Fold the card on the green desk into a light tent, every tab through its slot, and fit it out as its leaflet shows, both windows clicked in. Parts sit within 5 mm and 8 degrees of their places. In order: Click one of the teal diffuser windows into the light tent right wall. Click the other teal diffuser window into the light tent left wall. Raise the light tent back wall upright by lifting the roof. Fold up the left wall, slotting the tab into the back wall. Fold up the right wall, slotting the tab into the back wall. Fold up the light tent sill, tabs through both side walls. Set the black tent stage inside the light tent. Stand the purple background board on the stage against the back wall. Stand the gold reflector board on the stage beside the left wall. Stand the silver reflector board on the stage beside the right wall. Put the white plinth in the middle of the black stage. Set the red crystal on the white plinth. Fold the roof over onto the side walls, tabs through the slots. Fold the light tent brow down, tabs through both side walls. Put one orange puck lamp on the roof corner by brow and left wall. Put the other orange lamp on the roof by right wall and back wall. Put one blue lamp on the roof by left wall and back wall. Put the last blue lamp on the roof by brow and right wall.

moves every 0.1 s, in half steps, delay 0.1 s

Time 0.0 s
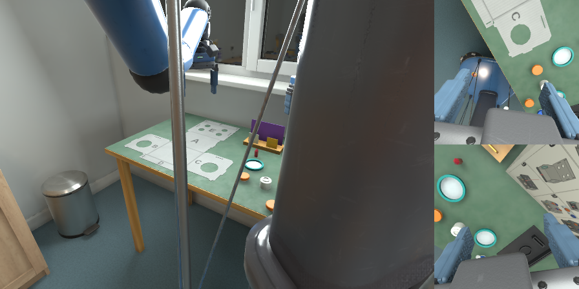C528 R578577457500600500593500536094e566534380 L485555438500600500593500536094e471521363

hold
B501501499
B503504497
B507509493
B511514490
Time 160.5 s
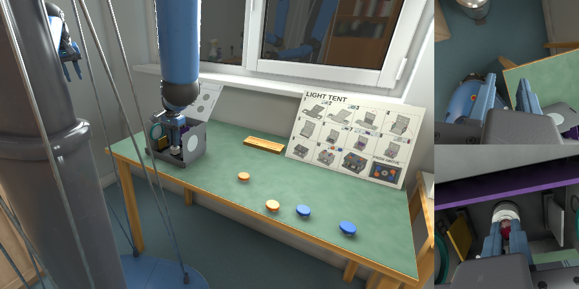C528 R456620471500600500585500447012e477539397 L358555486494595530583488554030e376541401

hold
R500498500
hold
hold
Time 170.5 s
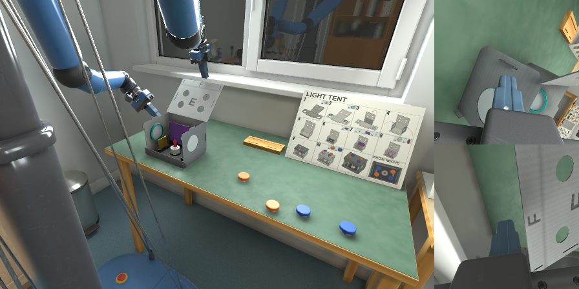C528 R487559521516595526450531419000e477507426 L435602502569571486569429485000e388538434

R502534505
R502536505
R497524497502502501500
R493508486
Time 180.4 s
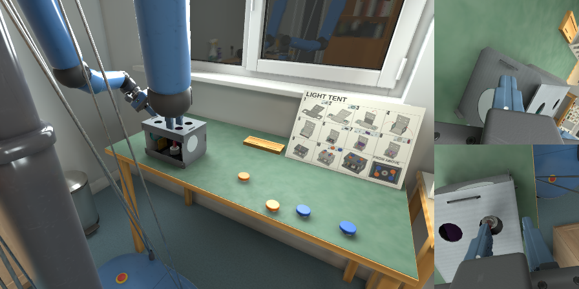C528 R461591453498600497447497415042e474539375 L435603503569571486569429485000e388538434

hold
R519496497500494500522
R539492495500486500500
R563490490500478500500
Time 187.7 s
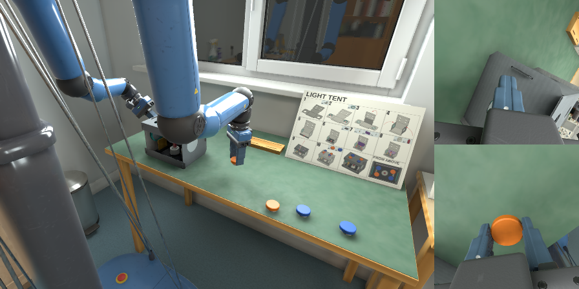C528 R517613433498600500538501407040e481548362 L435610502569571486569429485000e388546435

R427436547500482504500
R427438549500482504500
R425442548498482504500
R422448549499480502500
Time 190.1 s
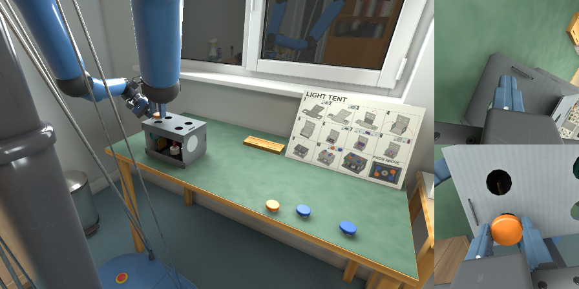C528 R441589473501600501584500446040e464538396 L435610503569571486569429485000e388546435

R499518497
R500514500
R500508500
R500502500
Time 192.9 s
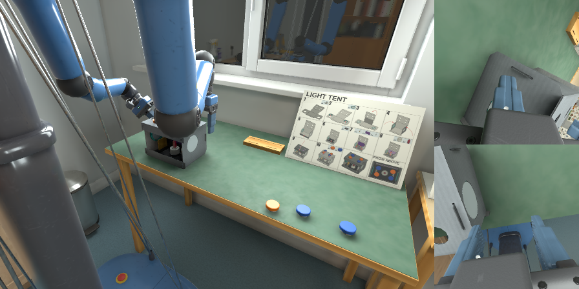C528 R490591442498600497585500447064e479548368 L435610503569571486569429485000e388546435

R576526435498500499500
R574530434
R572532433500500500500
R569534432
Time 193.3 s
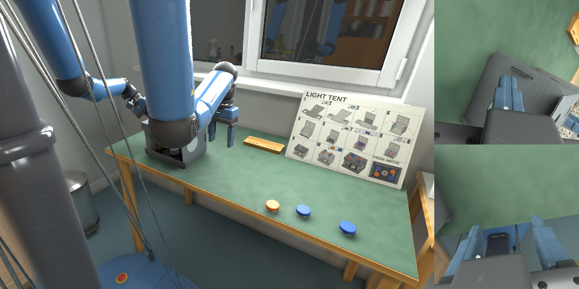C528 R508598426497600497585501447064e477548355 L435610503569571486569429485000e388546435

R567536431
R566538433
R567538431501500498500
R565538430
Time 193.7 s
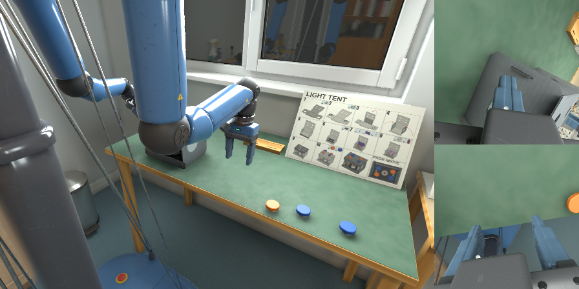C528 R521605413497600497585501447064e475548351 L435610503569571486569429485000e388546435

R563540429502500496500
R564540428
R562536427502502496500
R559532430502502494500
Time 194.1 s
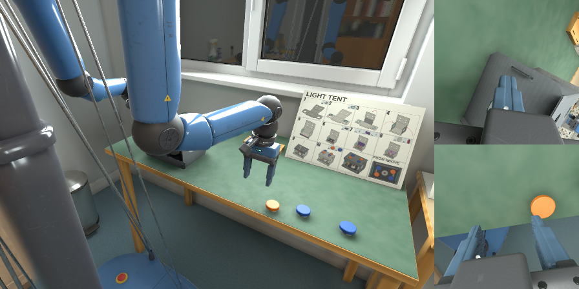C528 R535614397497600499585502447064e472548351 L435610503569571486569429485000e388546435

R546526444
R532516462
R517508481501500498500
hold
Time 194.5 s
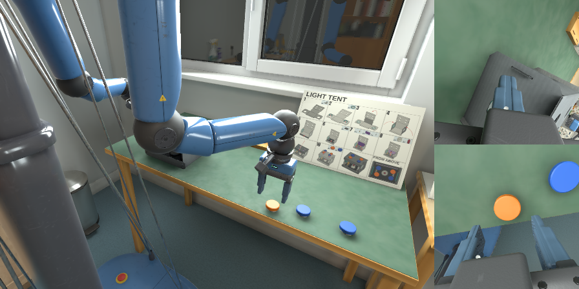C528 R543618386499600500584501446064e472548352 L435610503569571486569429485000e388546435

hold
hold
R504512506498500499500
R508524512
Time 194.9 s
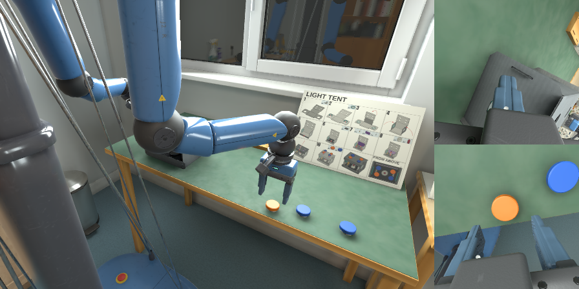C528 R544620386500600500584500446064e472548353 L435610503569571486569429485000e388546435

R508528512
R507528509501498498500
R504526506
R501522503
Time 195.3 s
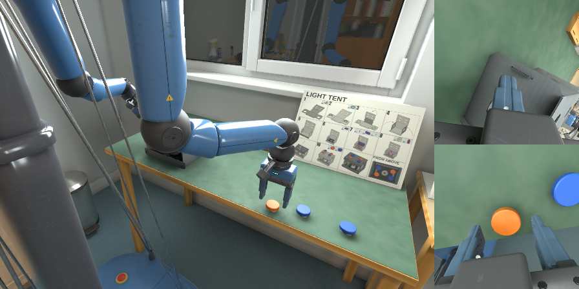C528 R545626388500600500585500447064e475548354 L435610503569571486569429485000e388546435

R500520500
R500520500
hold
R500502500
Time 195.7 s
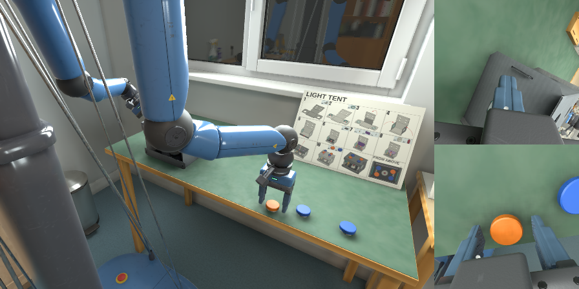C528 R545630389500600500585500447064e476548354 L435610503569571486569429485000e388546435

hold
R500500500498500499460
R500500500498500499460
R500498500500500500460
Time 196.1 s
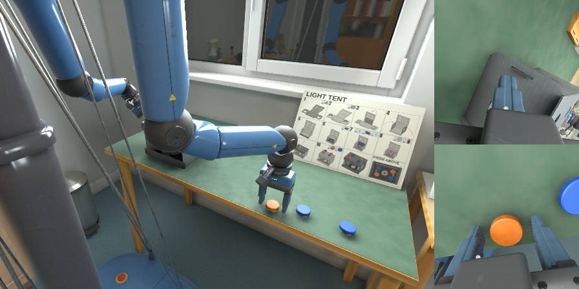C528 R545630389501600499585499447064e476548354 L435610503569571486569429485000e388546435

hold
R500500500500500500460
R500500500500500500460
R500500500500500500490
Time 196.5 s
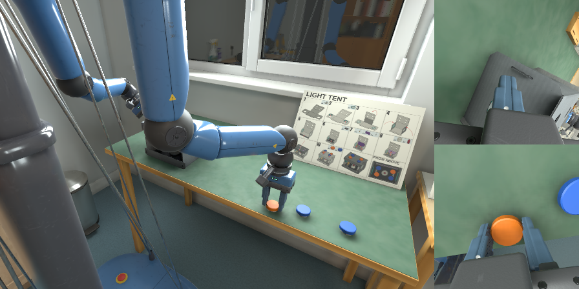C528 R545630389501600499585499447040e476548354 L435610503569571486569429485000e388546435

R500500500500500500490
R500500500500500500490
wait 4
R499480502
R495460507
R479452532501500503500
R465452561502498505500
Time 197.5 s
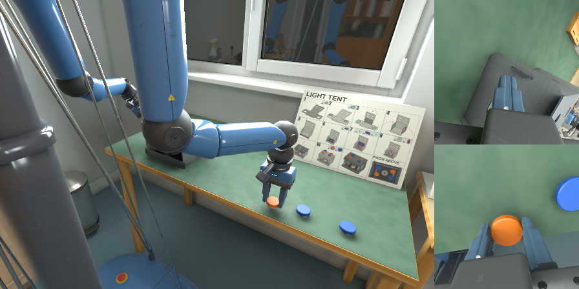C528 R545625389501600500585499447040e475548354 L435610503569571486569429485000e388546435

R454454576504498506500
R450458581503498508500
R446460579
R445458576500498504500
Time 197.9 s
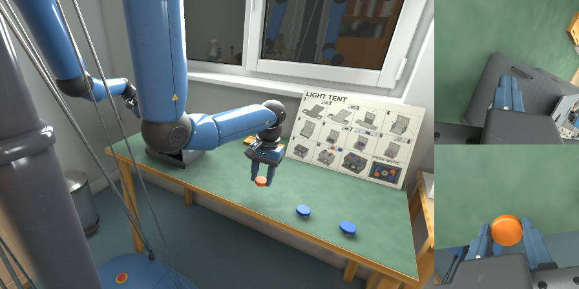C528 R536615404497600501585503448040e476548354 L435610503569571486569429485000e388546435

R443458576500498504500
R443458576498498504500
R441458575
R440458574499500502500
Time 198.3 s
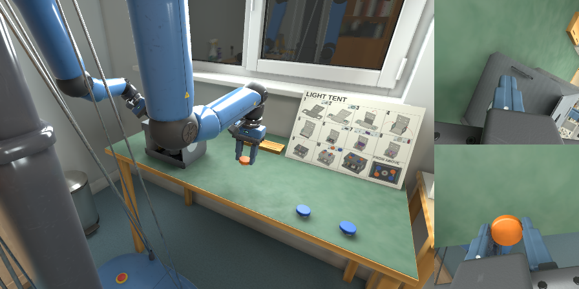C528 R523606421496600500586504449040e479548357 L435610503569571486569429485000e388546435

R438460573
R437462575498500499500
R435466574
R432468571498502499500
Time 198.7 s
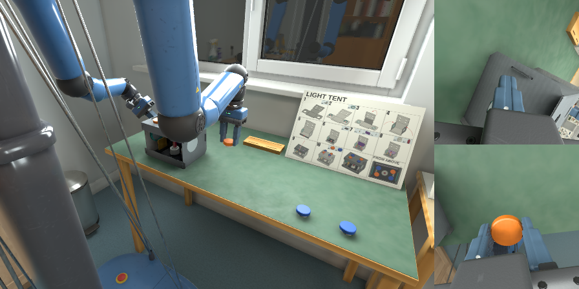C528 R510597437496600499586503449040e481548365 L435610503569571486569429485000e388546435

R430470570501502498500
R430472572501502498500
R429476569501502498500
R427480569501502498500
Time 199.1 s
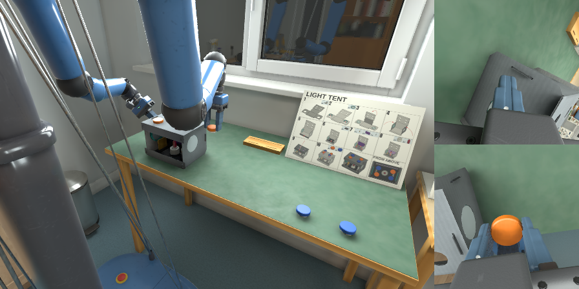C528 R495591453498600498585501448040e481546377 L435610503569571486569429485000e388546435

R426484566503502497500
R427486562503502497500
R443488547
R460492531502502501500
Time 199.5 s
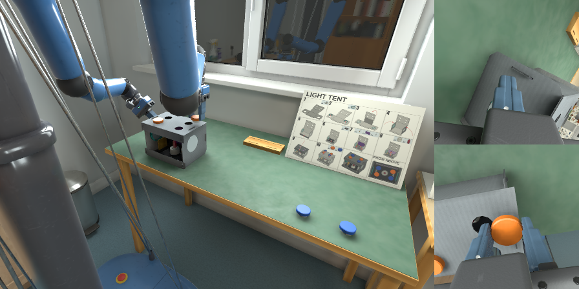C528 R479587467501600499585499447040e477542389 L435610503569571486569429485000e388546435

R480496515
hold
hold
hold
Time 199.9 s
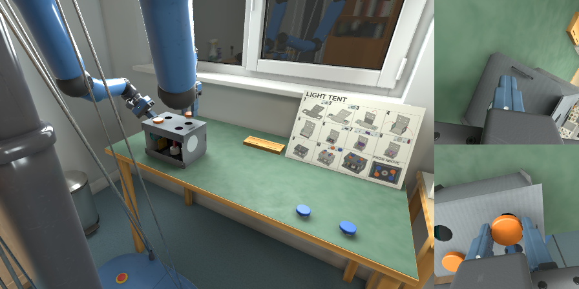C528 R473586472500600500584499446040e476540393 L435610503569571486569429485000e388546435

R497512497
R493524491501500498500
R493526491
R496522494
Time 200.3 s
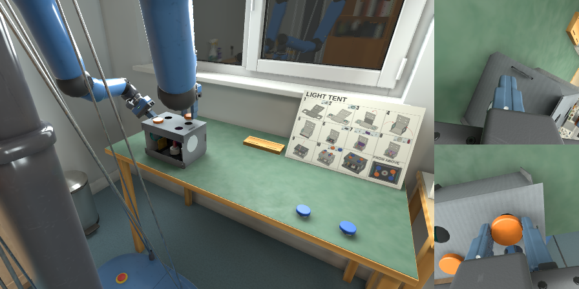C528 R473589471501600500584499446040e476541392 L435610503569571486569429485000e388546435

R500520496
R501514498
R500506500
hold
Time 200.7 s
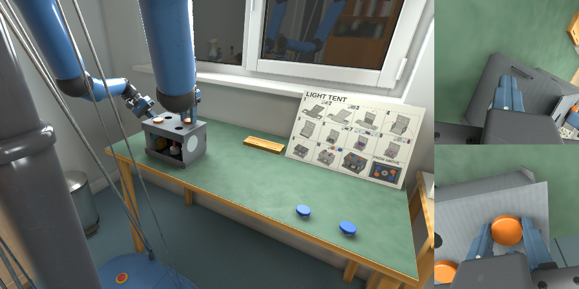C528 R472593470501600500584499446040e475541390 L435610503569571486569429485000e388546435

R500500500
hold
R500500500500500500516
hold
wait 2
